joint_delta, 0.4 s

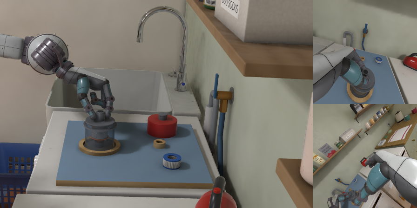R joints 24 60 71 142 76 -84 104, 481 -461 1227, 75 58 -32, 60 -80 -4, 119, tips 21 -14 152, 30 130 154, 6 130 155. L joints 113 16 -73 97 33 -77 119, 859 -198 984, 31 -62 -72, -89 -45 0, 13, tips 23 -35 153, 23 -80 155, 9 -55 79. Torso joints 307. Camera 1003 -1691 1561, 2 94 -34, 100 1 7

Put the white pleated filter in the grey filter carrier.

L512500500499511497500523t499516500i498483500m500501511
